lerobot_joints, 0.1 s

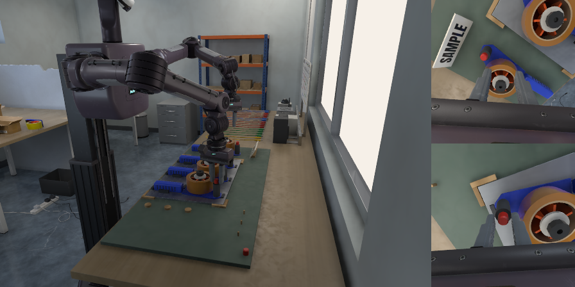R joints 95 25 -115 93 -66 3 82, 479 -101 91, 0 0 -100, -97 24 0, 25. L joints 123 63 -133 109 -72 9 -109, 441 338 177, 0 -1 -100, -88 -48 1, 36. Torso joints 793. Base. Camera 698 -1018 551, -22 92 -32, 97 23 -1
{"right_j1.pos": 94.6, "right_j2.pos": 25.0, "right_j3.pos": -115.0, "right_j4.pos": 93.4, "right_j5.pos": -66.5, "right_j6.pos": 2.8, "right_j7.pos": 81.8, "right_grip.pos": 23, "left_j1.pos": 122.8, "left_j2.pos": 63.0, "left_j3.pos": -133.4, "left_j4.pos": 108.9, "left_j5.pos": -72.3, "left_j6.pos": 9.4, "left_j7.pos": -109.4, "left_grip.pos": 33, "t1.pos": 793.3, "forward.pos": 0.0, "left.pos": 0.0, "turn_left.pos": 0.0}

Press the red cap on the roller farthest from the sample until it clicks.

{"right_j1.pos": 94.6, "right_j2.pos": 25.0, "right_j3.pos": -115.0, "right_j4.pos": 93.4, "right_j5.pos": -66.5, "right_j6.pos": 2.8, "right_j7.pos": 81.8, "right_grip.pos": 27, "left_j1.pos": 122.8, "left_j2.pos": 63.0, "left_j3.pos": -133.4, "left_j4.pos": 108.9, "left_j5.pos": -72.3, "left_j6.pos": 9.4, "left_j7.pos": -109.3, "left_grip.pos": 33, "t1.pos": 793.3, "forward.pos": -0.1, "left.pos": 0.1, "turn_left.pos": 0.0}
